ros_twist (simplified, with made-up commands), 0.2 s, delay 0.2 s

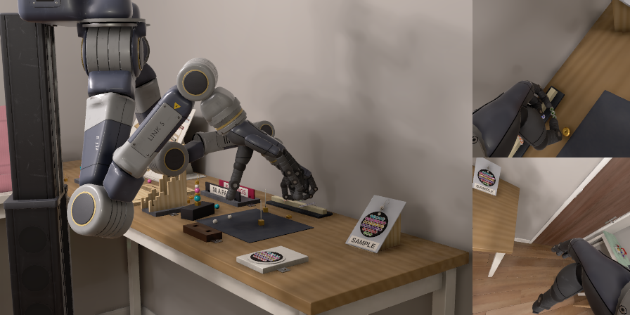R 348 -349 252, 0 0 -100, 100 0 0, 96, tips 15 -12 123, 21 106 124, 4 106 125, -13 107 122, -28 104 102. L 557 367 50, 0 0 -100, -99 -14 0, 12, tips 18 -27 107, 18 -65 108, 6 -44 65, -10 -41 57, -21 -40 52. Base. Camera 182 -1493 528, 10 98 -18, 99 -11 -2

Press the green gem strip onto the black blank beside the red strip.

right_twist: {linear: {x: 0.000, y: 0.000, z: 0.000}, angular: {x: 0.00, y: 0.00, z: 0.00}}
right_gripper: {position: 0.096}
right_thumb: {thumb_x: 0.000, thumb_y: 0.000, thumb_z: 0.000}
right_index: {index_x: 0.000, index_y: 0.000, index_z: 0.000}
right_middle: {middle_x: 0.000, middle_y: 0.000, middle_z: 0.000}
right_ring: {ring_x: 0.000, ring_y: 0.000, ring_z: 0.000}
right_little: {little_x: 0.000, little_y: 0.000, little_z: 0.000}
left_twist: {linear: {x: -0.042, y: -0.242, z: 0.004}, angular: {x: -0.01, y: 0.00, z: -0.67}}
left_gripper: {position: 0.000}
left_thumb: {thumb_x: 0.000, thumb_y: 0.000, thumb_z: 0.000}
left_index: {index_x: 0.000, index_y: 0.000, index_z: 0.000}
left_middle: {middle_x: 0.000, middle_y: 0.000, middle_z: 0.000}
left_ring: {ring_x: 0.000, ring_y: 0.000, ring_z: 0.000}
left_little: {little_x: 0.000, little_y: 0.000, little_z: 0.000}
cmd_vel: {linear: {x: 0.000, y: 0.000}, angular: {z: 0.00}}
